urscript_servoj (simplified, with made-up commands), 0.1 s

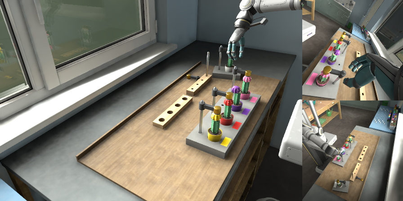R joints 72 46 60 79 -2 84 -82, 438 -145 216, -20 6 -98, 36 93 -2, 29, tips 13 18 105, 20 60 106, 5 60 105. Torso joints 536. Base. Camera 149 877 615, 51 -69 -52, -82 -57 -5
servoj([1.2520, 0.8019, 1.0557, 1.3719, -0.0328, 1.4656, -1.4242])
rq_move(162)
set_thumb([0.013, 0.018, 0.105])
set_index([0.020, 0.060, 0.106])
set_middle([0.005, 0.060, 0.105])
set_torso([0.536])
set_base([0.000, 0.000, 0.0000])

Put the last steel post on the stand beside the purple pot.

servoj([1.2622, 0.7808, 1.0300, 1.3513, 0.0082, 1.3614, -1.3127])
rq_move(161)
set_thumb([0.013, 0.019, 0.104])
